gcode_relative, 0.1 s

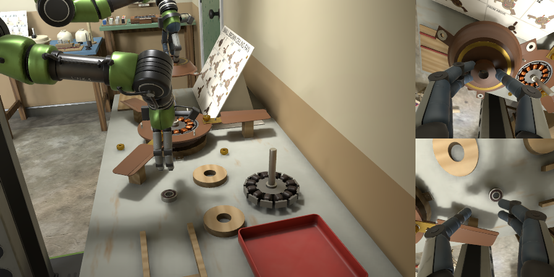R 375 -226 93, 0 -3 -100, -21 -98 3, 47, tips 0 -33 146, 12 32 147, -12 31 147. L 471 250 217, -1 4 -100, 20 -98 -4, 33, tips 0 25 145, 12 -24 146, -12 -25 146. Base. Camera 312 -995 526, 19 87 -45, 97 -23 -4

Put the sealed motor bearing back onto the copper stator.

T1 G91 G1 X0.0 Y-1.4 Z-9.0 A0.0 B0.0 C0.0 S47.2
T2 G91 G1 X0.0 Y0.0 Z0.0 A0.0 B0.0 C0.0 S17.9
